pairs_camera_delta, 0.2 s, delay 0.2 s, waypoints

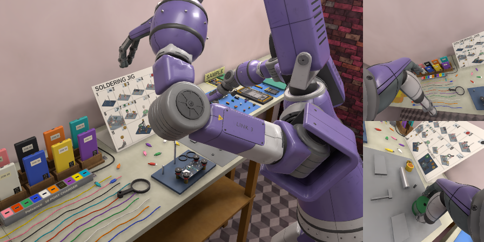R 137 -29 1707, -3 85 52, -100 -2 -1, 36, tips 15 20 124, 24 71 125, 6 71 125, -10 40 66. L -88 -148 886, -3 85 52, 94 20 -27, 96, tips 15 12 123, 21 -106 124, 4 -106 125, -13 -107 122. Base. Camera 877, 3 -85 -52

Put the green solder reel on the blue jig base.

R: position x=-4 y=-13 z=-14 rotation rx=-0.1 ry=+0.7 rz=+0.4 grip=-17 thumb thumb_x=+1 thumb_y=+13 thumb_z=-2 index index_x=-1 index_y=-7 index_z=-1 middle middle_x=+0 middle_y=-5 middle_z=-2 ring ring_x=+0 ring_y=+0 ring_z=-5 | L: position x=+0 y=+0 z=+0 rotation rx=-0.1 ry=+0.0 rz=-0.1 | base forward=+0 left=+0 turn_left=+0.0
